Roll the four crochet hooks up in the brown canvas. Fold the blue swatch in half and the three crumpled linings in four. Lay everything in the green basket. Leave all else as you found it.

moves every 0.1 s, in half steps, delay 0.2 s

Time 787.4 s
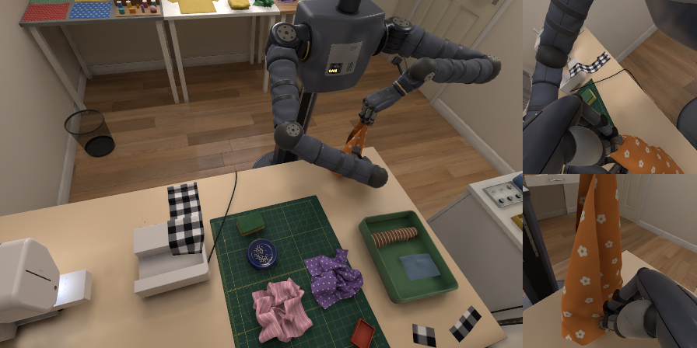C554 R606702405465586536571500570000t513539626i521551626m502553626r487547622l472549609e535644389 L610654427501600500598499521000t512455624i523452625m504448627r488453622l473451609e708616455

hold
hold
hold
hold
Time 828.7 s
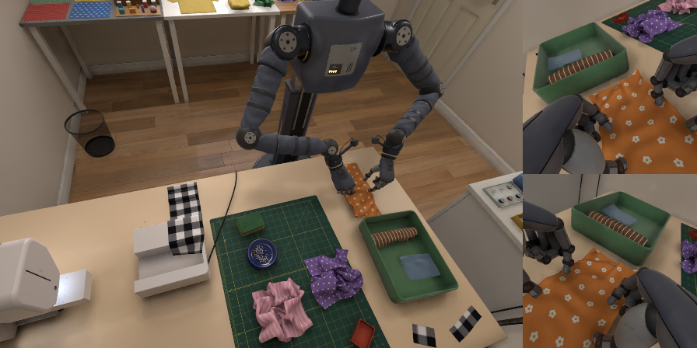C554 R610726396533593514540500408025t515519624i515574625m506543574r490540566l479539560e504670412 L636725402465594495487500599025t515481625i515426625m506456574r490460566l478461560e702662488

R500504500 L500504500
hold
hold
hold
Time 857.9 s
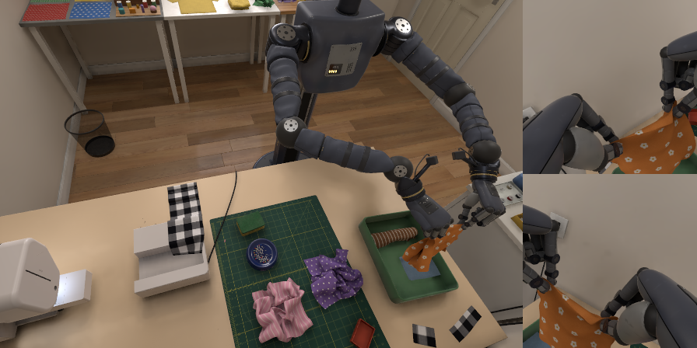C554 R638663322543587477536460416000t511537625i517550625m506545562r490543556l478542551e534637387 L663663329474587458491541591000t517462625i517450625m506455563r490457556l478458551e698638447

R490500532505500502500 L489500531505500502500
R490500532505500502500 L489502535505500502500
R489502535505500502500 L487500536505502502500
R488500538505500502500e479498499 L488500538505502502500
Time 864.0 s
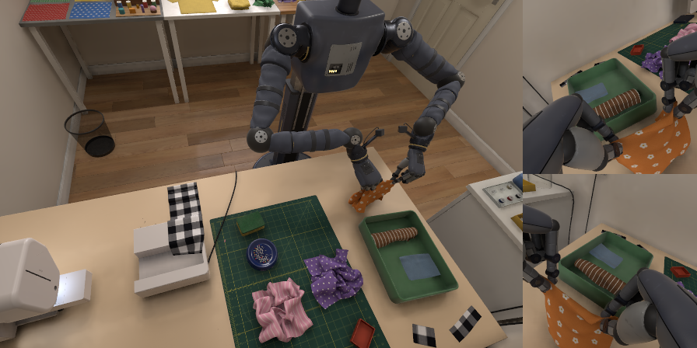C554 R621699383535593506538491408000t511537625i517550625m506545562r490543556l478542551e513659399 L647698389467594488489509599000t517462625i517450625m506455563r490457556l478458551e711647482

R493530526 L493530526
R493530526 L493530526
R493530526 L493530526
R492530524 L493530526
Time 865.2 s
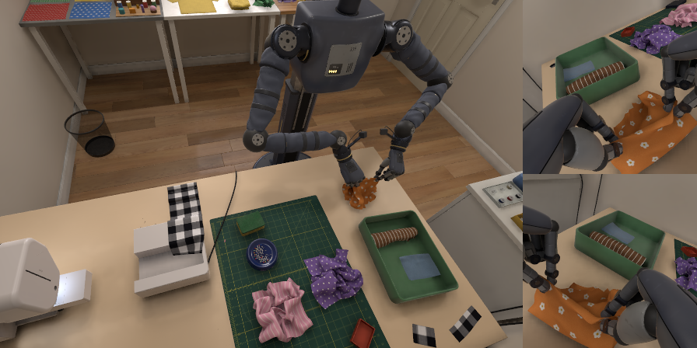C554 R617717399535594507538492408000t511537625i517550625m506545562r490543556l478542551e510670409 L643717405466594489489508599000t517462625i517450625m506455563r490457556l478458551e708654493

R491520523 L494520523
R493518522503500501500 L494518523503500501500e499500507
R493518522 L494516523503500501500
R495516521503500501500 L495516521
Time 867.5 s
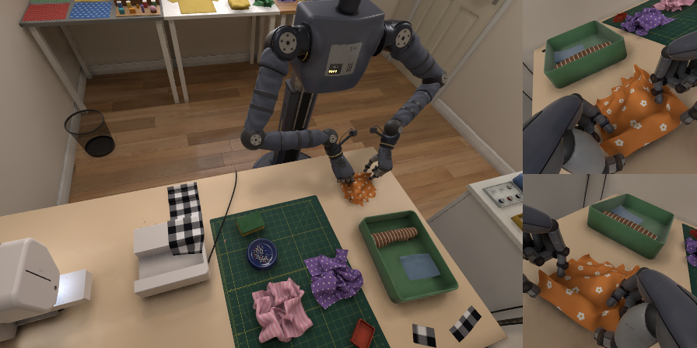C554 R614726411534594510538497408019t515523624i515571625m506543574r490540565l479539558e508675415 L640726417466594492489504599020t515477624i516429625m506457572r490460565l479461558e707656500

Lm500499502
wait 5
R500494500 L500496500
R500488500 L500490500
R500480500 L500482500
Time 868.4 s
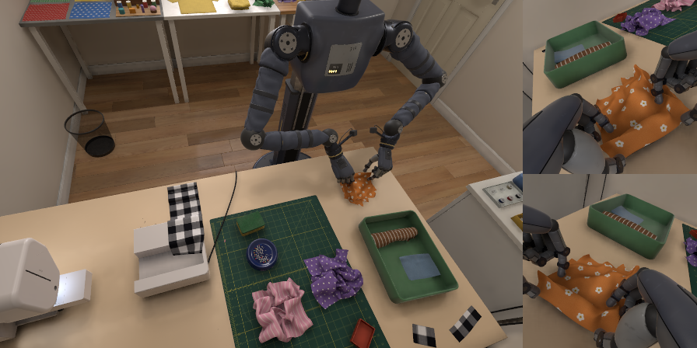C554 R614726411534594510538497408019t515523624i515571626m506543574r490540566l479539560e508675415 L640726417466594492489504599019t515477624i516429625m506456574r490460566l479461560e707656500

R500474500 L498476501
R500466500500498500500 L498472501
R499460498501496502500 L500468500
R495460494501492502500 L503464496502506499500
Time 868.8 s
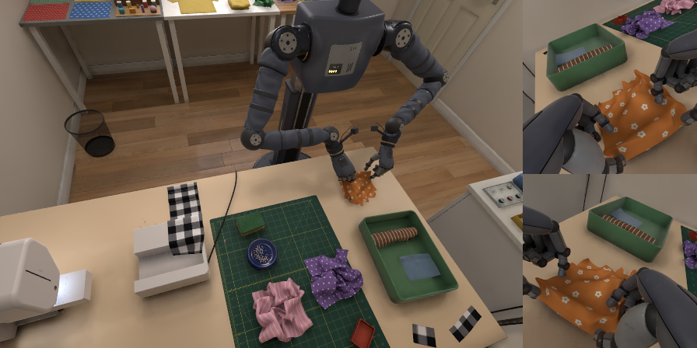C554 R614722411534594510538497408019t515523624i515571626m506543574r490540566l479539560e508673414 L640722417466594492489504599019t515477624i516429625m506456574r490460566l479461560e708654500

R492462489499488503500e490470472 L506464495504510498500
R486466482500488504500 L509468491504512498500
R483470480502488504500 L512470489501512497500
R481472476501488502500 L516470487501512497500
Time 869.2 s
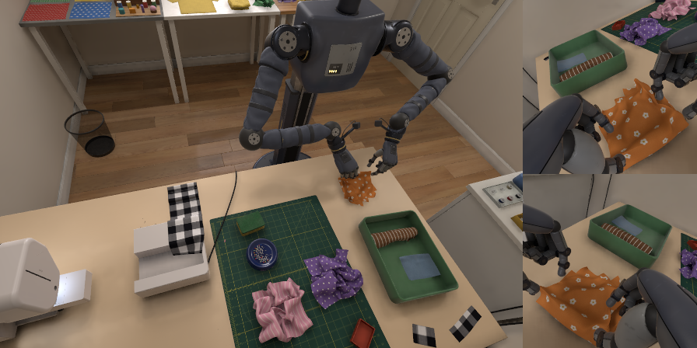C554 R612713409531594512544497410019t515523624i515571626m506543574r490540566l479539560e506668408 L641715417467594495493503600019t515477624i516429625m506456574r490460566l479461560e711649498

R477476474499490503500 L518472486504512498500
R475480474501490502500 L519476484504512498500
R477482474501492502500 L520478483501510497500
R477486474502492504500 L519482484501508497500
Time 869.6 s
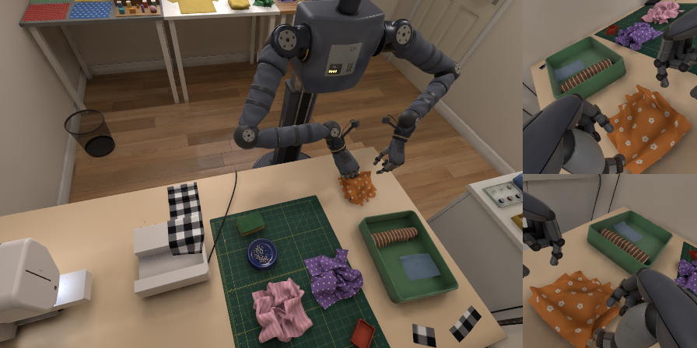C554 R608708404528595515551498414019t515523624i515571626m506543574r490540566l479539560e500661405 L644709414468595500502501600019t515477624i516429625m506456574r490460566l479461560e714643495

R482488478501494502500 L516486487502506499500
R486492482500496500500 L512490489502504499500
R491496491 L510492493500504500500
R495498494501498502500
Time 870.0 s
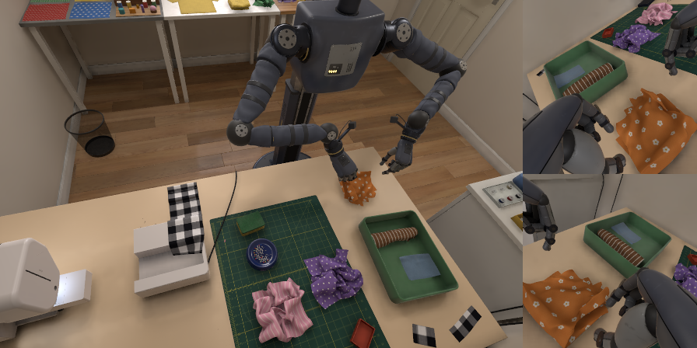C554 R603705399526595517556500417019t515523624i515571626m506543574r490540566l479539560e495656403 L648705411469595502508500600019t515477624i516429625m506456574r490460566l479461560e715640494

hold
R500500500498500501500
hold
hold
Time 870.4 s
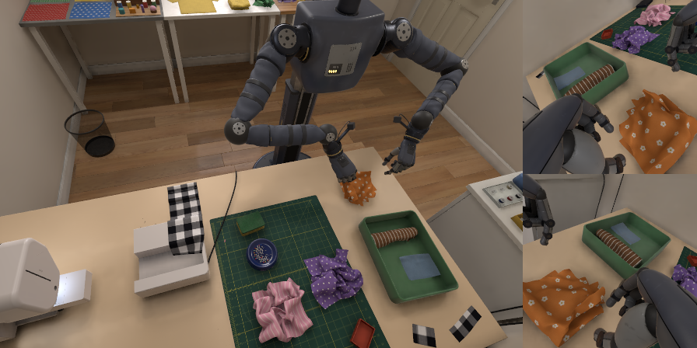C554 R602704398525595518557500418019t515523624i515571626m506543574r490540566l479539560e495655403 L649704410469595503509500600019t515477624i516429625m506456574r490460566l479461560e715639494

R504500500500498500500t500503500i500495500 L500500500499504498500t500496500i499504500
R509500500t500504500 L504498500499508498500
R515500499498496501500t500504500i500495500e517494489 L507498501499512498500t500496500i500505500
R522500500498494501500t500504500i500497500 L510498502499518498500
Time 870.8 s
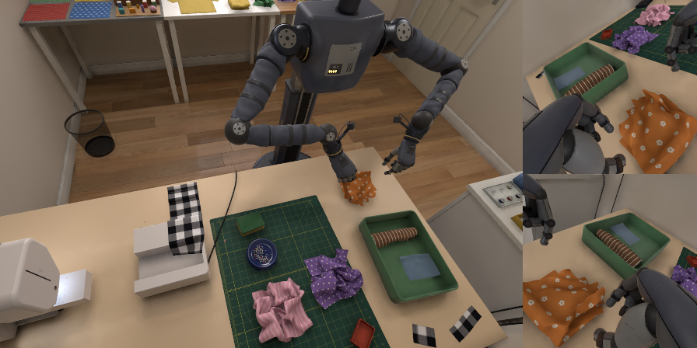C554 R603705398525595517557500418017t515524624i515569626m506543574r490540566l479539560e496655403 L649704410470595503511501599017t515475624i515431625m506456574r490460566l479461560e715638494

R527500500499490503500t500502500i500496499 L512498501496524497500t500492498i501509498m500500498r500499498l500500498
R530502498497490504500t500509498i501489497m500500498r500500498l500500498 L513500500496528497500t500498499i500503499m499500500r500499500l500500499
R533502499496488502500t500501500i500497499m500501500r500500499l500500499 L512498501498528496500t501491498i501510497m500500498r500500498l500500498
R531506499496488502500t500506499i501494499m500500499r500500498l500500498 L513498502497528495500t500501500i500499500m500500501r500500501l500500501
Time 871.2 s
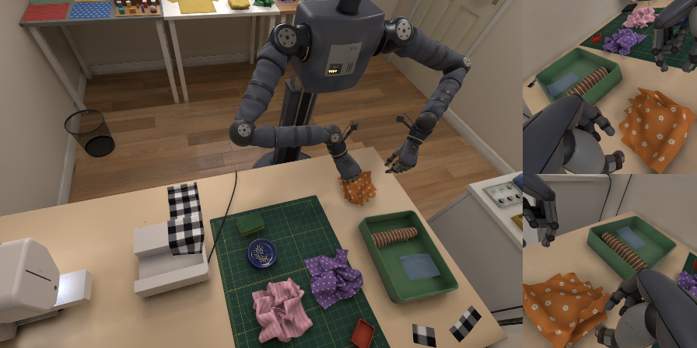C554 R608705398523596518562500421010t515528624i515564625m506543574r490540566l479539560e501654400 L651704410472596505526502597007t515469623i516438625m507456574r490460565l479461559e716635493

R531506499496488502500t500497501i499506501m500500502r500500501l500500501 L513498502495528496500t501494499i501506499m500500498r500500499l500500499e504482491
R532506501498488501500i499505501m500500501 L514498502496528497500t499505502i499493502m500500501r500500501l500500501e503488494
R533506499497488504500 L515496499496528497500r500500501e501494493
R532508497497488504500 L513498502496530497500
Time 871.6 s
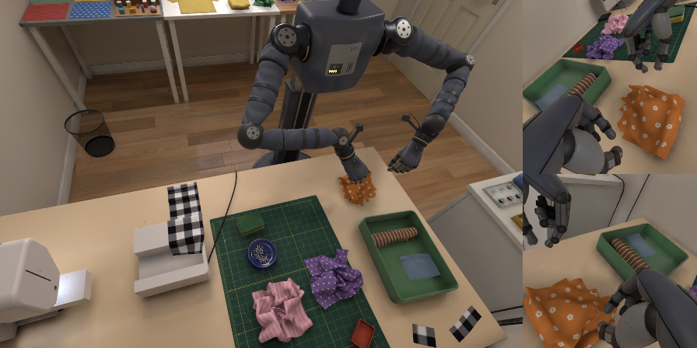C554 R615706397520597517569499427005t515532624i516561624m506543574r490540565l478539559e508655397 L654704411477597508545503589002t516466623i516442624m506456573r490460565l478461558e717632491

R532508497496488502500 L513496502495530496500
R530510500496488502500 L513498502495530496500
R530510500496486502500 L512498501496530497500
R530512498497486504500 L513498502498528496500
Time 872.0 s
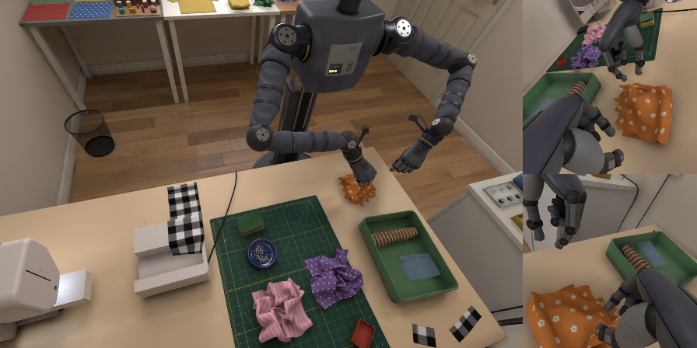C554 R621708397516597517575499434009t515529624i515564625m507544574r490540566l478539560e516654395 L657703411481598510564504577010t515471625i515435625m506456574r490460566l478461559e717632490

R529514496497486504500 L513498502498528496500
R529514499496486502500 L513498502496528497500
R527516500495484503500 L513498502495528496500
R526516498495486503500 L513498502497528495500
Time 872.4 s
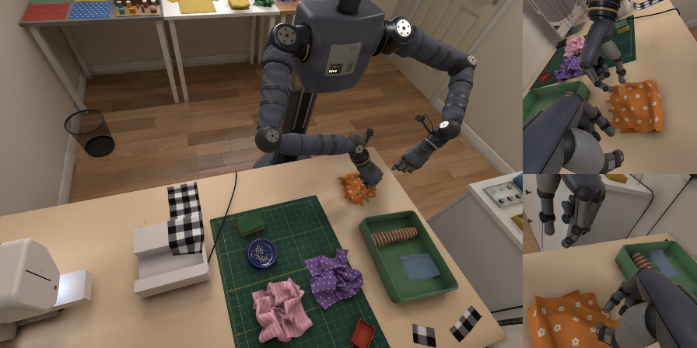C554 R628711396512598516582500442009t515529624i515564625m507544574r490540566l478539560e523653394 L660703411486598512579504562010t515471625i515435625m506456574r490460566l478461559e716634488

R526518498498492501500e531496495 L513498500498528496500
R524522499500496500500e527502500 L513498500496528497500
R519526497 L513498502495530496500
R515528499 L513496502497528495500
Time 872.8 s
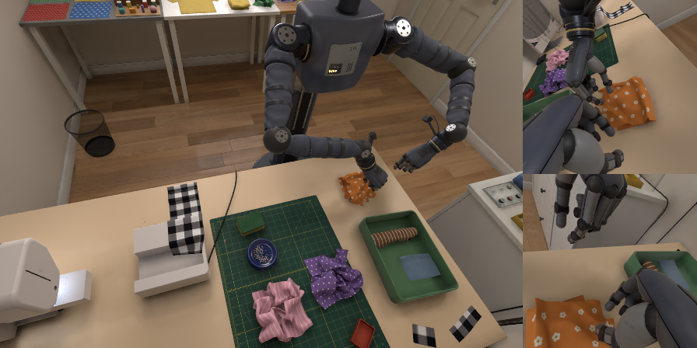C554 R633715396509598515586500449009t515529624i515564625m507544574r490540566l478539560e529653393 L663703412491599511590503544010t515471625i515435625m506456574r490460566l478461559e716635485

R513528500 L513496502498528496500
R513528500 L513498502498528496500
R511526499 L513500502496526497500
R508522498 L510500502496520497500
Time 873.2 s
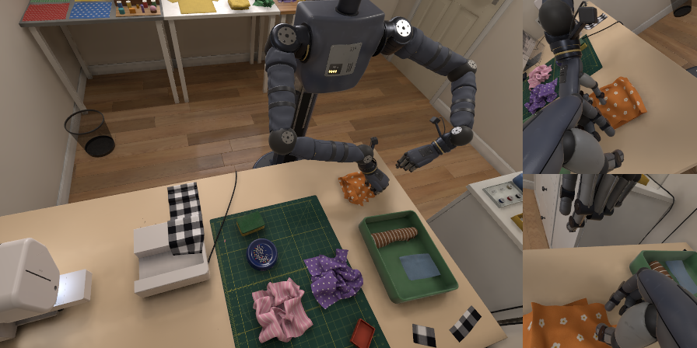C554 R637721396509598515586500450009t515529624i515564625m507544574r490540566l478539560e533656395 L666702412496599510597502523010t515471625i515435625m506456574r490460566l478461559e715635482

R504516500 L505498502498514496500e499494489
R502510499 L503498501499510498500
R502504499 L502498499500506500500
L500500500
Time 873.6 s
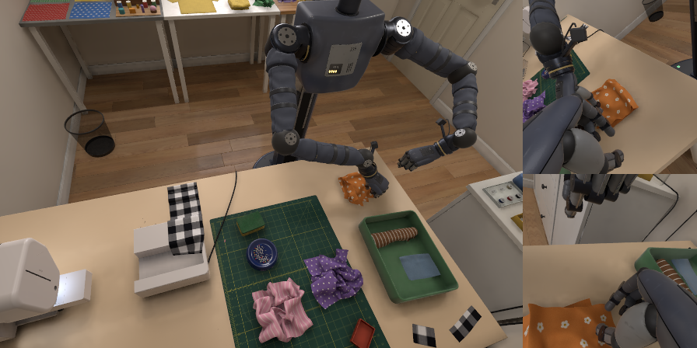C554 R638725395509598515586500449009t515529624i515564625m507544574r490540566l478539560e535658396 L668702412499600508600500510010t515471625i515435625m506456574r490460566l478461559e715635480

hold
hold
R500506500
R500522500
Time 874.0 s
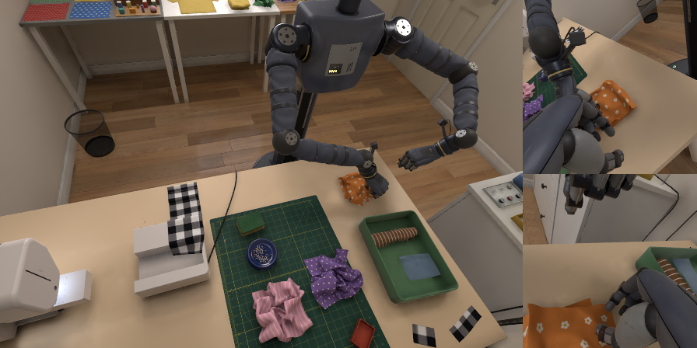C554 R639725395509598515586500449009t515529624i515564625m507544574r490540566l478539560e535658397 L668702412499600509600500508010t515471625i515435625m506456574r490460566l478461559e714635479

R499526503
R500518504
R501510502t500499500
hold
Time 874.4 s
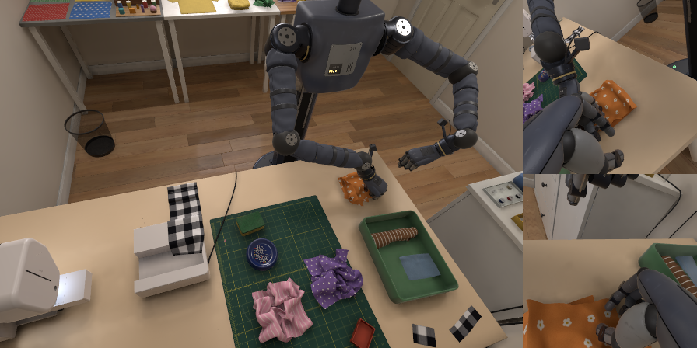C554 R639729395509598515586500449009t515529624i515564625m507544574r490540566l478539560e536659398 L668702412499600509600500508010t515471625i515435625m506456574r490460566l478461559e714635479

hold
R498508501t501500501
hold
Rt501504499i501496499m500500499r500500499l501500499
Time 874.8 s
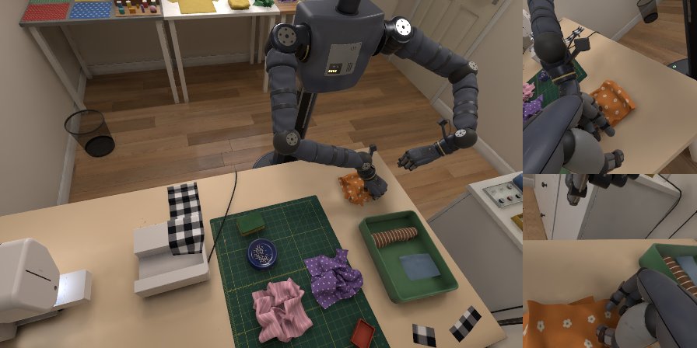C554 R639729395509598515586500450010t514529624i515564625m507544574r490540566l478539560e536659398 L668702412499600509600500508010t515471625i515435625m506456574r490460566l478461559e714635479

Rt501509498i501491498m500500497r500500497l501500497
Rt501507498i501493498
Rt500503500i500497500m500500497r500500497
R499506498t500493502i499508502m500500502r500500502l500500502
Rt499498502i499502502r500500503
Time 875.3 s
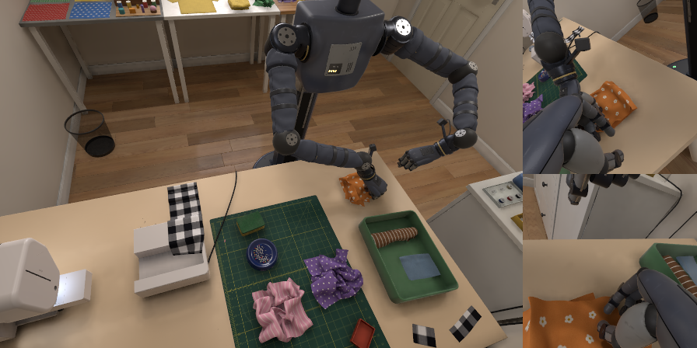C554 R639729396509598515586500450000t516535623i516557623m507544572r490540563l479539557e536660398 L668702412499600509600500508010t515471625i515435625m506456574r490460566l478461559e714635479

Rt499500501i500499501
Rt499501501
Rt499503501i500495500
Ri500496500
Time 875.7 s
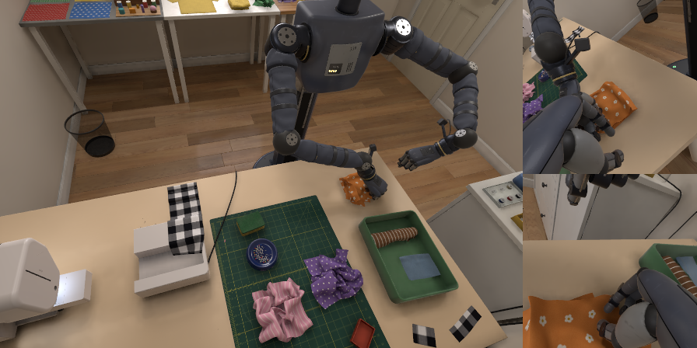C554 R639729396509598515586500450001t516535624i516559625m507544574r490540566l479539559e536659398 L668702413499600508600500508010t515471625i515435625m506456574r490460566l478461559e714635479

Rt499504500i500495500
R499508498t500506500i501495500
Rt500501500i501495500
R499506498i501495499
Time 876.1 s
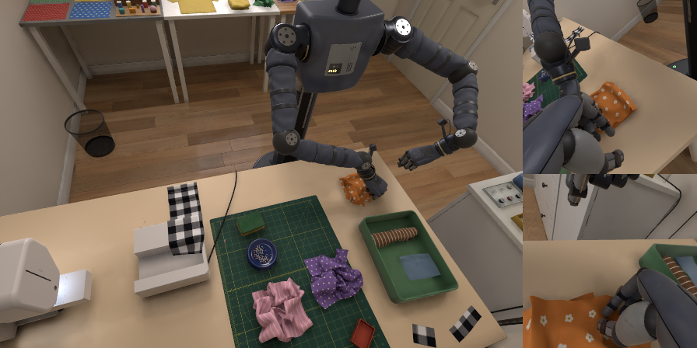C554 R639728396509598515586500450000t516537625i516554626m507544574r490540566l479539559e536659398 L668702413499600508600500508010t515471625i515435625m506456574r490460566l478461559e714635479

Rt499504499i500497499
Rt500509498i501494498m500500499r500500499l500500499
R497508499t500513496i502490496m500500497r500500497l500500497
R497508499t500516495i502488495
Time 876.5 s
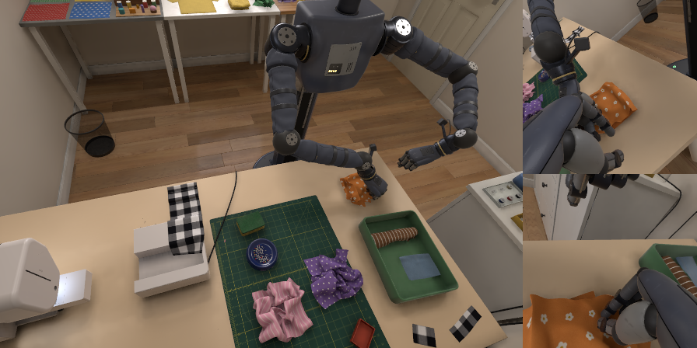C554 R639728396509598515586500450000t516538625i517550625m507544574r490540566l479539559e536659398 L668702412499600509600500508010t515471625i515435625m506456574r490460566l478461559e714635479

Rt500517495m500500497r500500497
Rm500500497r500500497l501501498
Rm500500497l501501498
Rm500500497r500500497l501501498
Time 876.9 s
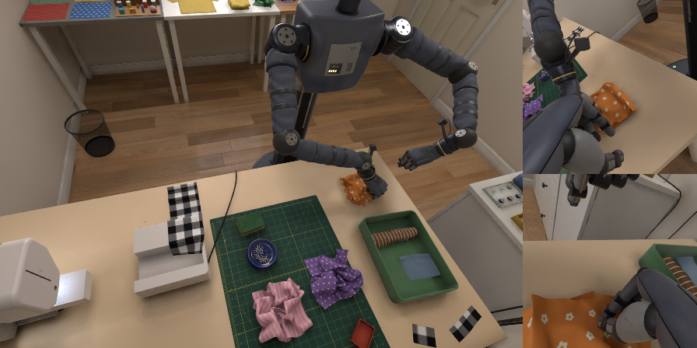C554 R639728396509598515586500450000t516539625i517548625m507544571r490540563l479539556e536659398 L668702413499600508600500508010t515471625i515435625m506456574r490460566l478461559e714635479

Rm500500497r500500497l500500498
Rm500500497l500500498
Rm500500497r500501498l500500498
Rm500500497l500501498
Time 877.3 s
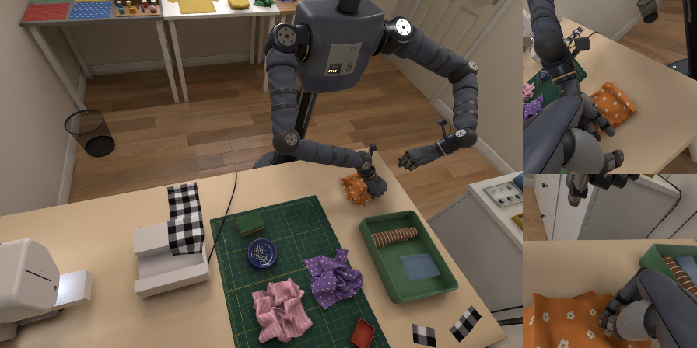C554 R639728396509598515586500450000t515541625i517550625m507544566r490540559l479540554e536659398 L668702413499600508600500508010t515471625i515435625m506456574r490460566l478461559e714635479

Rm500501498r500501499
Rr499501499
Rl500501499
Rr499501499
Rr500501499
Rr500502499
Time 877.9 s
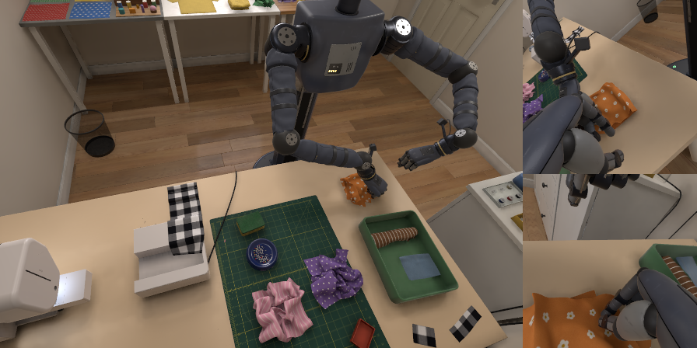C554 R639728396509598515586500450000t515541625i517550625m507545563r490543556l478542551e536659398 L668702413499600508600500508010t515471625i515435625m506456574r490460566l478461559e714635479

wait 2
Rt501517494i503484494
R499506498t502525490i504477489l500500501
R496504497t502526489i505476488
R496500497
R496494497i505475488
R496488500l501500500 L500500500
R494480501
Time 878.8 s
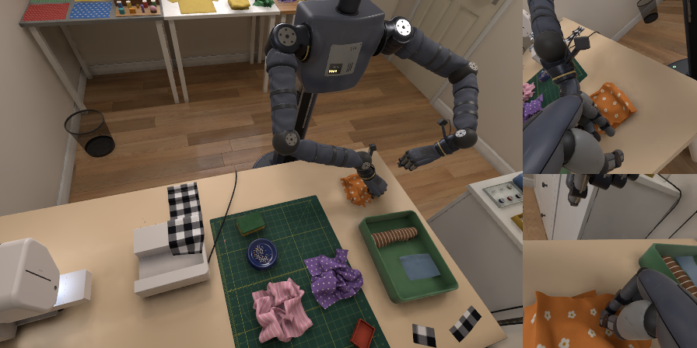C554 R638728396509598515586500449000t514542625i517550625m507545563r490543556l478542551e535659398 L668702412499600509600500508010t515471625i515435625m506456574r490460566l478461559e714635479

R494476501i505476488
R494476501
R492478502
R494480501t502508497i501494498m500500501r500499501l500499500
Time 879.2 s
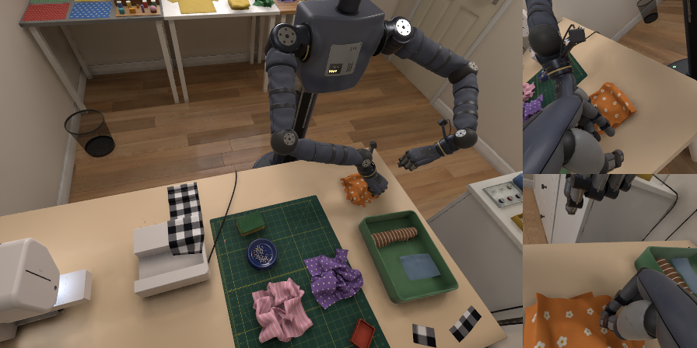C554 R637723396509598515586500449000t514542625i517550625m507545563r490543556l478542551e533658396 L668702412499600509600500508010t515471625i515435625m506456574r490460566l478461559e714635479

R496482500t502509497i501493498m500499503r500499503l500499502
R496488502t502510496i502492497m500500502r500499502l500499501
R498492501t501507497i501494498m500500499r500501499l500500499
Rt501501499i500501500m500500501r500500501l501499501
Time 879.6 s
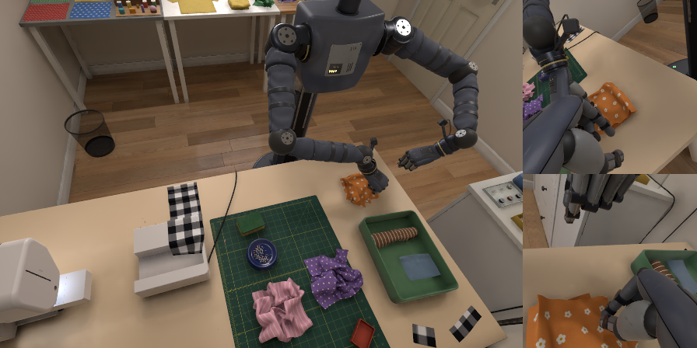C554 R636720396509598515586500449000t514541625i517550625m507544565r490542558l478541553e531656395 L668702412499600509600500508010t515471625i515435625m506456574r490460566l478461559e714635479

Ri500503501m500499505r500499504l501499504
Rm500499507r500498506l501498506
Rt500504499i500501500m500500506r500498506
Rt501507498i501496499m500500502r500499502
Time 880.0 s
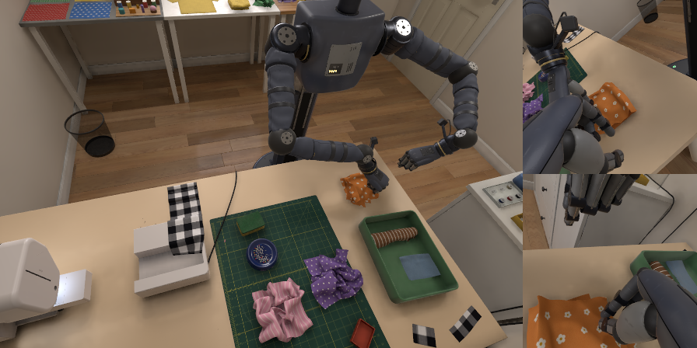C554 R636719396509598515586500449000t514539625i517551626m507543569r490541561l479540556e531656395 L668702412499600509600500508010t515471625i515435625m506456574r490460566l478461559e714635479

Rt501510497i501493497
R500500500498500501500t501502499i500501500m500500501r500501500
R503502501t500489500i498514501m500500502r500500502l500500501
R504504500496500502500t500481500i498521501m500500503l500500502
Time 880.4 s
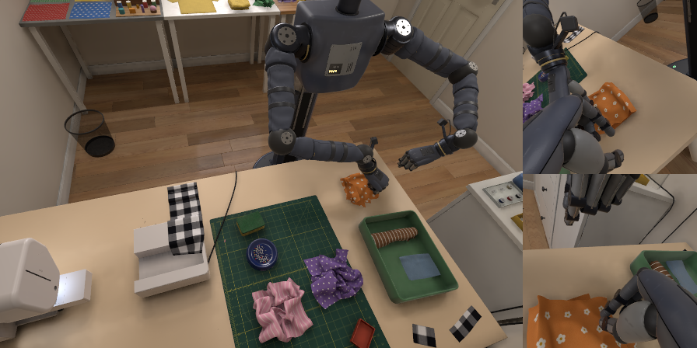C554 R636719396509599514586500449000t514541624i518552626m507544571r490540563l479539558e532656395 L668702412499600509600500508010t515471625i515435625m506456574r490460566l478461559e714635479

R504508500495500503500t500482500i498518500
R504510500493500504500r500500501
R504510500495500503500t500496500
R503510501496500502500
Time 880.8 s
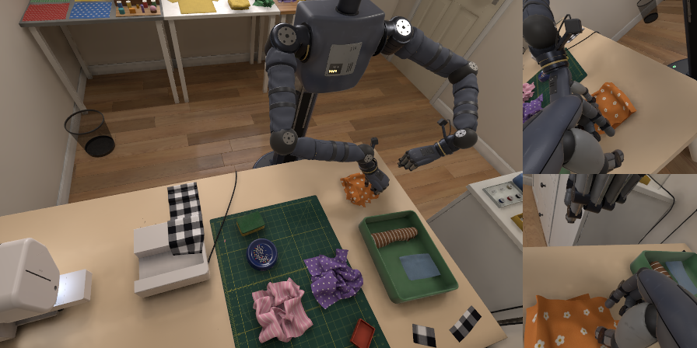C554 R637721396507599511586500449019t514523624i516571626m507544574r490540566l478539559e533657396 L668702412499600509600500508010t515471625i515435625m506456574r490460566l478461559e714635479

R500512500496500502500
R500514500t501501500i500499500
R500514500
R500512500
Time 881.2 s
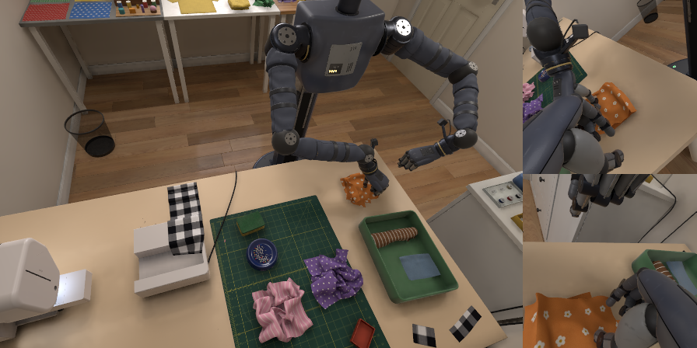C554 R637723396505599509586500449021t515522624i516572626m507544574r490540566l479539560e535658397 L668702412499600509600500508010t515471625i515435625m506456574r490460566l478461559e714635479

R498508501
R498506501
R500504500
hold
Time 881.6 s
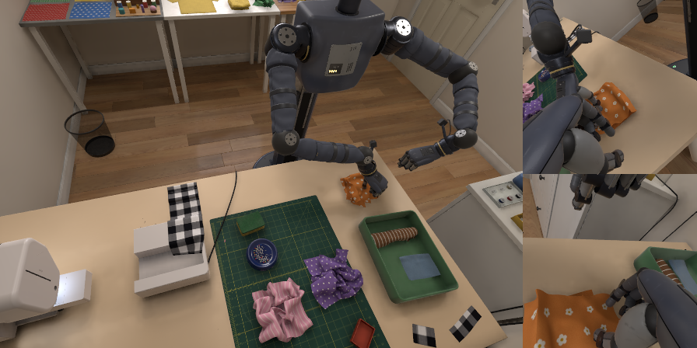C554 R637725396505599509586500449020t515522624i516571626m507544574r490540566l479539560e535659397 L668702412499600509600500508010t515471625i515435625m506456574r490460566l478461559e714635479

hold
hold
R500508500
R500518500
R499520503
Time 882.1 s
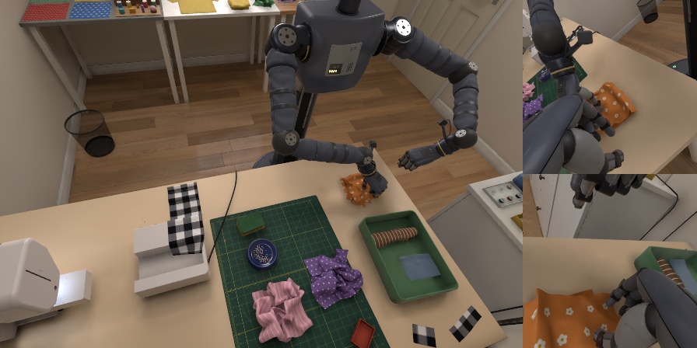C554 R637726396505599509586500449020t515522624i516571626m507544574r490540566l479539560e535659398 L668702412499600509600500508010t515471625i515435625m506456574r490460566l478461559e714635479

R501512502
R498510501
R498508501
Rt501501500
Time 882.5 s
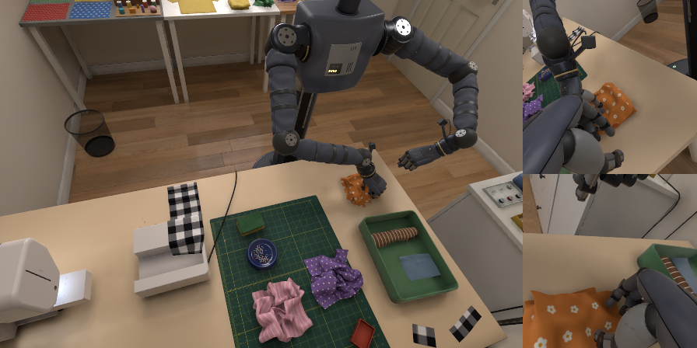C554 R637728396505599509586500450020t515522624i516571626m507544574r490540566l479539560e536660398 L668702413499600508600500508010t515471625i515435625m506456574r490460566l478461559e714635479

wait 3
Rt501504500i500494499
R500506500
Ri499494499
Rt500504500i499496500
Rt500504500i500497500
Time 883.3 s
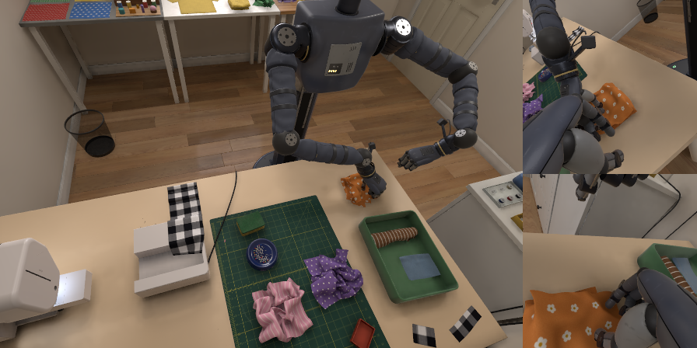C554 R637728396505599509586500450016t515524624i516566625m507544574r490540566l479539560e536660398 L668702413499600509600500508010t515471625i515435625m506456574r490460566l478461559e714635479

Ri500497500
R497506499t500505500i500496500
Rt500505500
R499506498t500506500i500496500
